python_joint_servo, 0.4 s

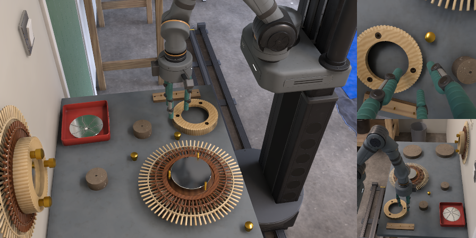R joints -62 68 29 133 -5 20 18, 409 109 64, 0 0 -100, 50 87 0, 56. Torso joints 779. Camera 544 1011 886, -12 -71 -69, -99 16 0
arm.servo_j([-1.075, 1.182, 0.511, 2.323, -0.081, 0.353, 0.321])
arm.gripper.move(0.056)
torso.move(0.779)

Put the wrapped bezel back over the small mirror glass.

arm.servo_j([-1.094, 1.201, 0.627, 2.321, -0.043, 0.221, 0.350])
